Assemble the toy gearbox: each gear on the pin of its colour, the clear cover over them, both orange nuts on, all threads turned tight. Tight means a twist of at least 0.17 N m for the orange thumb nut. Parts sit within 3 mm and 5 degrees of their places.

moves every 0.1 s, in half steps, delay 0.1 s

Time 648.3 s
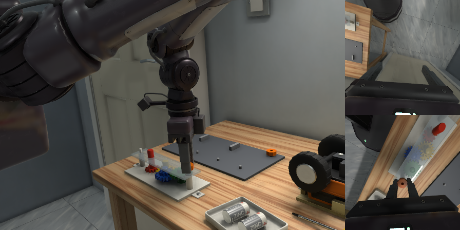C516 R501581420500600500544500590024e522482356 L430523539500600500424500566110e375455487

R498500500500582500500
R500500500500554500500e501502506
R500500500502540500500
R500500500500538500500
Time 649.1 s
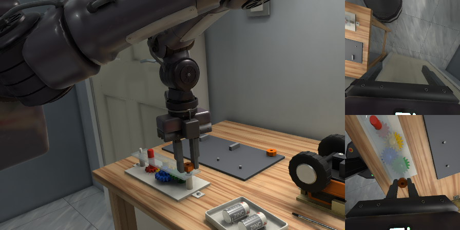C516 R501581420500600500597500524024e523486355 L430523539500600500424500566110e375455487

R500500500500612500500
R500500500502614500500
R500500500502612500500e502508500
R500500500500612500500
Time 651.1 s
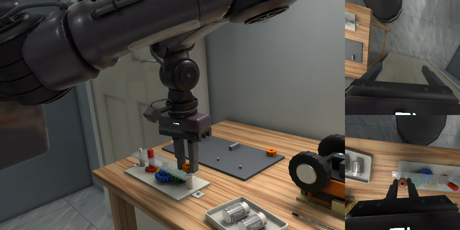C516 R501582420500600500429500570024e524489354 L430523539500600500424500566110e375455487

hold
hold
R500498500500500500500
hold
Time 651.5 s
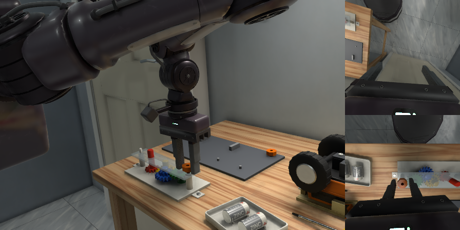C516 R501582420500600500430500571035e524490355 L430523539500600500424500566110e375455487

hold
R498500498
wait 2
R500498498500454500500
R500496498500406500500
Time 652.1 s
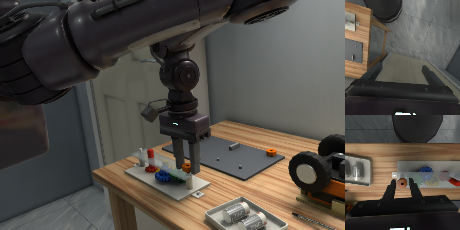C516 R501582420500600500420500560035e524490354 L430523539500600500424500566110e375455487

R498496498500390500500e497488506
R498498498500390500500
R498498500500390500500
R498500500500388500500e497488510
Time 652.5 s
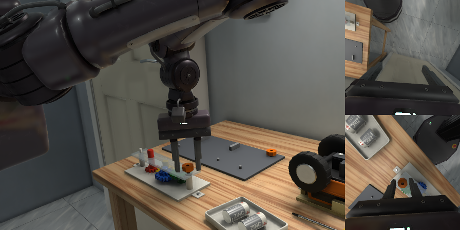C516 R501581420500600500402500481035e524488355 L430523539500600500424500566110e375455487

R500500500500388500500
R500498498500390500500
R498498498500390500500e497486506
R498498498502390500500
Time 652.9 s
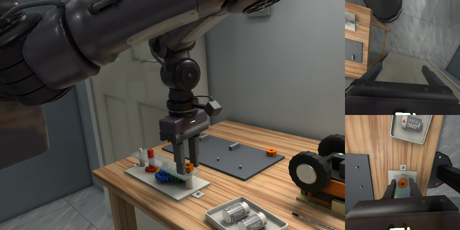C516 R501581420499600500449499414035e523485356 L430523539500600500424500566110e375455487

R498498498502390500500
R498500498500390500500e497488508
R500498498500388498500
R500498498500388498500
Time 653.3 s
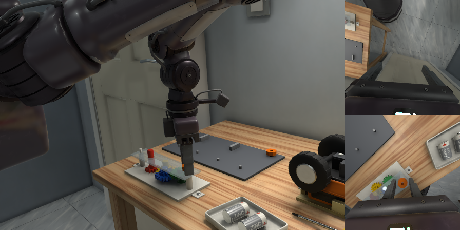C516 R501581420500600500531500405035e522483356 L430523539500600500424500566110e375455487

R498498500500390500500
R498500500500390500500
R500500498500390500500
R500498498500390500500
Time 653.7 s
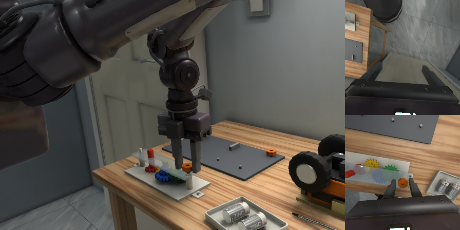C516 R501582420500600500592500460035e522482356 L430523539500600500424500566110e375455487

R498498498500388500500
R498498498500388500500e504510502
R500498498500390500500
R500500498500390500500
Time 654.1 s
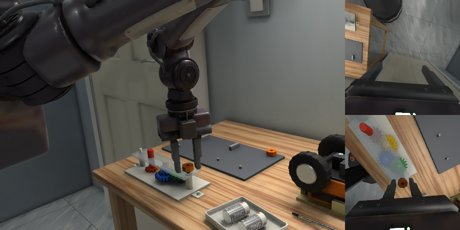C516 R501581420500600500591500542035e522482356 L430523539500600500424500566110e375455487

R498500500500390500500
R498498498500390500500
R498498498500390500500e502508502
R498498498500396500485
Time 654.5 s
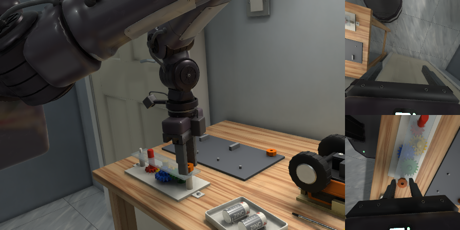C516 R501581420500600500529500596035e522482356 L430523539500600500424500566110e375455487

R500500498500436500500
R500498500500478500500
hold
hold
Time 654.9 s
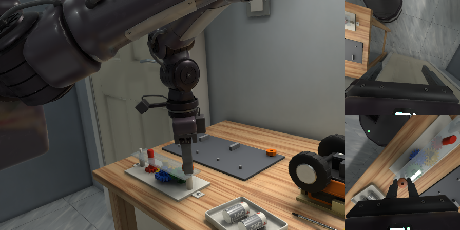C516 R501581420500600500500500600024e522483356 L430523539500600500424500566110e375455487

hold
R498498498500500500494
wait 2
R498498498500546500500
R498498498500594500500
R498498498500608500500e502508504
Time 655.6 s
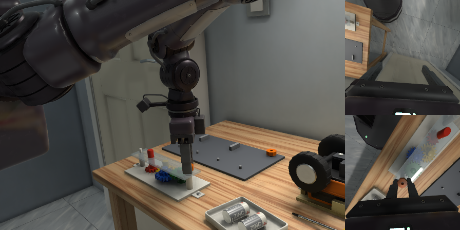C516 R501581420500600500534500594024e523484356 L431523539500600500424500566110e375455487

R498498500500608500500
R498500500500610500500
R498500500500610500500e503508506
R498500500500610500500
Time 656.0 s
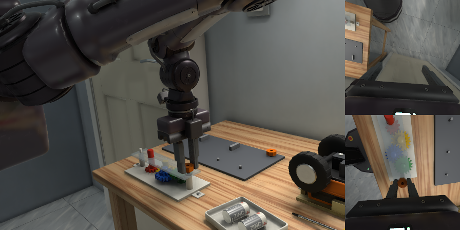C516 R501582420500600500593500538024e523486355 L430523539500600500424500566110e375455487

R498500500500608500500
R498500500500610500500e504512502
R500498500500610500500
R500498500500610500500e502506502
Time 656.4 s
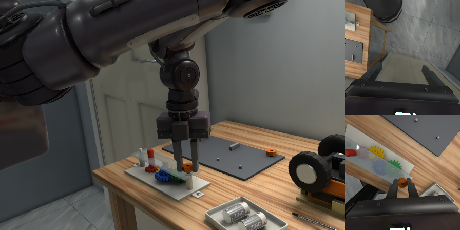C516 R501582420500600500590500457024e524488355 L430523539500600500424500566110e375455487

R500498500500610500500
R500500500500610500500
R500500500500610500500e502506502
R500500500500610500500
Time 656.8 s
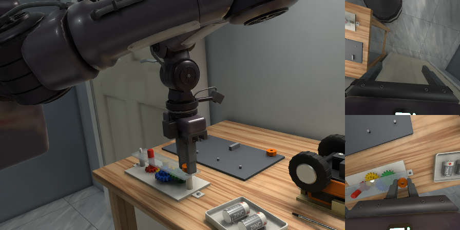C516 R501582420500600500528500404024e524490355 L430523539500600500424500566110e375455487

R500500500500608500500e499496506
R500498500500608500500e497488506
R500498498500610500500
R500498498500610500500
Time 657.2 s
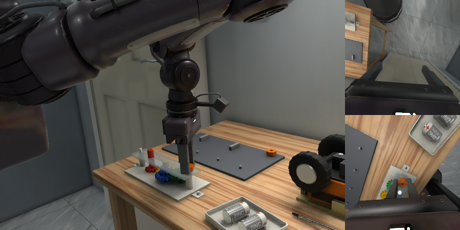C516 R501582420500600500448500415024e524490354 L430523539500600500424500566110e375455487

R500498498500610500500e500504504
R500500498500610500500
R500500498500610500500e498490504
R500500498500610500500
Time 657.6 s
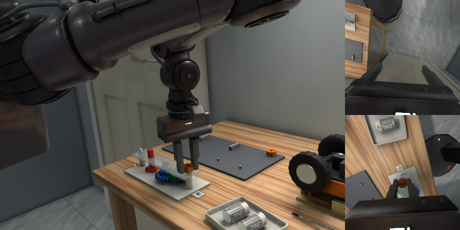C516 R501582420500600500402500482024e524490354 L430523539500600500424500566110e375455487

R500500498500608500500e499496506
R500498498500610500500
R500498498500602500511
R498498498500562500500
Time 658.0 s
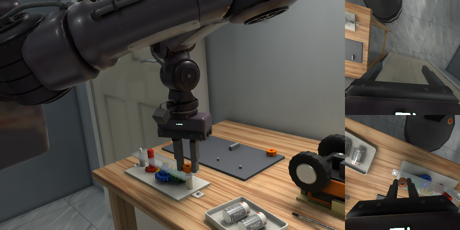C516 R501582420500600500419500558024e525490354 L430523539500600500424500566110e375455487

R498498498500522500500
hold
hold
hold
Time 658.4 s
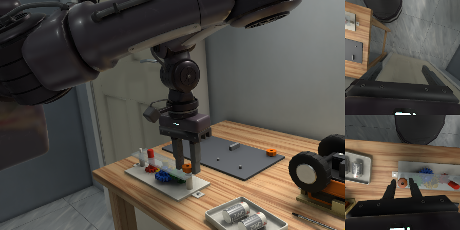C516 R501582420500600500425500566035e525491354 L430523539500600500424500566110e375455487

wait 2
R500500498500454500500
R500500498500406500500e497488508
R498498498500390500500
R498498498500390498500
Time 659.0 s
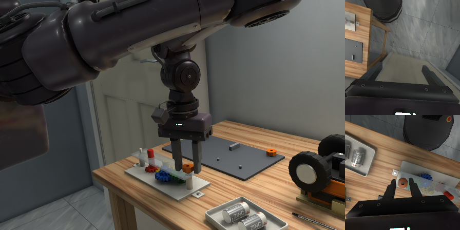C516 R501582420500600500404500526035e524489354 L430523539500600500424500566110e375455487

R498500498500390500500
R498498500500388500500e497486508
R500498500500388500500
R498498498500390500500
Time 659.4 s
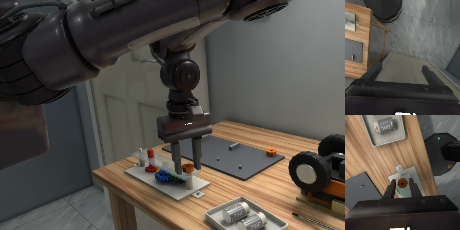C516 R501582421500600500416500445035e524487355 L430523539500600500424500566110e375455487

R498500498500390500500e498490504
R500498498502390500500
R500498498500388500500
R498498498500390500500e497488508
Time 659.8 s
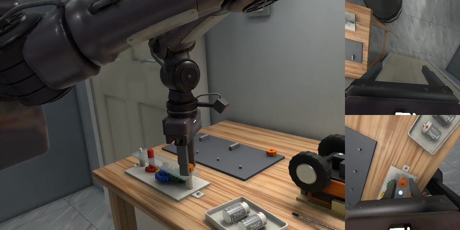C516 R501582420499600500485500401035e523486355 L430523539500600500424500566110e375455487

R498500498500390500500
R498500498500390500500e497486506
R500498500502388500500
R500498498500388500500
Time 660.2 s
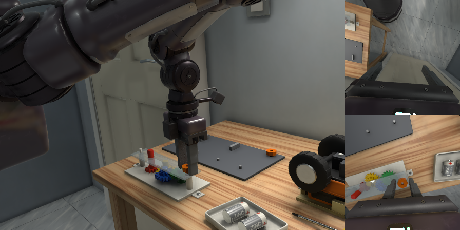C516 R501582420500600500564500423035e522483356 L430523539500600500424500566110e375455487

R498498498500390500500
R498498498500390500500e502504504
R498500498500390500500
R500500498500390500500
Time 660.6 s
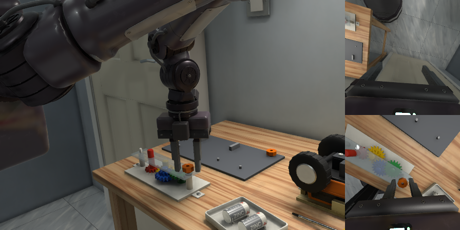C516 R501582420500600499600500498035e522483356 L430523539500600500424500566110e375455487

R500498500502390500500
R498498500500388500500e502504502
R498498498500388500500
R498500498500390500500
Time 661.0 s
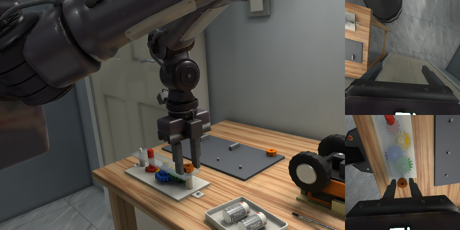C516 R501582420500600500568500573035e522483356 L430523539500600500424500566110e375455487

R500498498500390500500
R500498498500396500485e495484509
R498500498500436500500
R498500500500478500500
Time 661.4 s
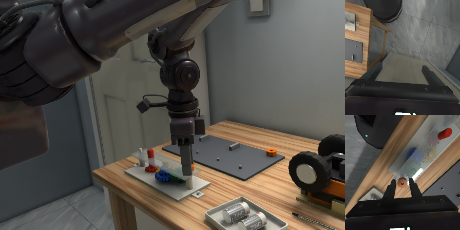C516 R501582420500600500497500600035e522480357 L430523539500600500424500566110e375455487

hold
R500498498
hold
hold
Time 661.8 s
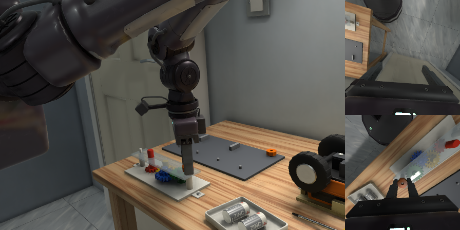C516 R501582420500600500493500600024e522481357 L430523539500600500424500566110e375455487

R498498498500500500494
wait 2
R498498498500548500500
R498498498500594500500
R498498498500608500500
R498498498500610500500e502508502
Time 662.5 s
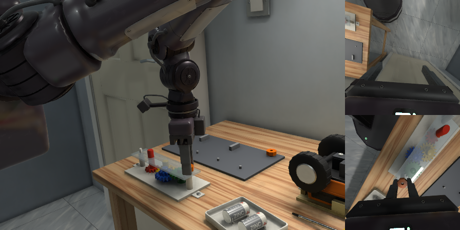C516 R501582420500600500538500593024e523483356 L431523539500600500424500566110e375455487

R498498500500612500500
R498498500500610500500
R498498500500610500500e504510502
R500498500500612500500
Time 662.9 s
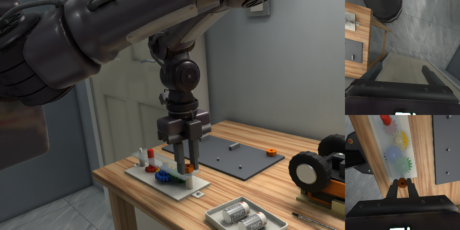C516 R501582420500600500594500534024e523485356 L430523539500600500424500566110e375455487

R500498500500612500500
R500498500500610500500e502508502
R500498500500610500500
R500498500500610500500
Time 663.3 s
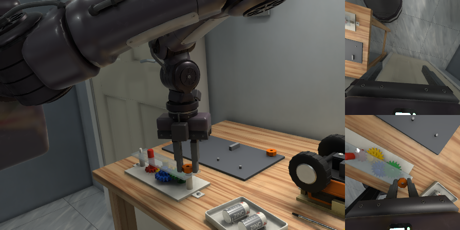C516 R501582420500600500588500452024e524488355 L430523539500600500424500566110e375455487

R500498500500612500500e502506504
R500498500500612500500
R500498500500610500500
R500498500500610500500e500504504
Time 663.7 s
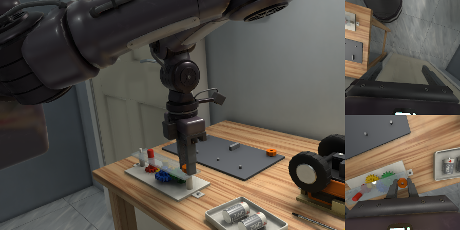C516 R501582420500600500522500402024e524490355 L430523539500600500424500566110e375455487

R500498498500610500500
R500498498500612500500
R500498498500612500500e499496506
R500498498500610500500e497486508
